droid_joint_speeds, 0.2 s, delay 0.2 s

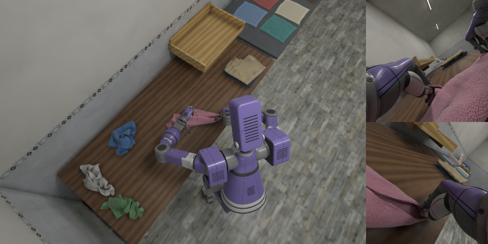R joints 78 36 -82 118 15 -102 102, 469 -119 23, 8 -5 -100, 88 -46 9, 0, tips 17 38 125, 22 51 126, 9 51 127, -13 47 122. L joints 84 52 -95 91 67 21 0, 570 101 52, 49 -51 -71, -49 51 -71, 0, tips 16 -40 125, 22 -52 126, 2 -49 127, -12 -47 122. Torso joints 424. Base. Camera -143 447 1583, 38 -14 -91, -31 -95 2

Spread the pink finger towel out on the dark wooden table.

[0.07, 0.01, 0.10, 0.10, 0.10, -0.12, -0.07, 1.00, 0.000, 0.000, 0.000, 0.000, 0.000, 0.000, 0.000, 0.000, 0.000, 0.000, 0.000, 0.000, 0.03, 0.14, 0.10, 0.21, 0.06, -0.14, -0.05, 1.00, 0.000, 0.000, 0.000, 0.000, 0.000, 0.000, 0.000, 0.000, 0.000, 0.000, 0.000, 0.000, 0.000, 0.000, 0.000, 0.00]
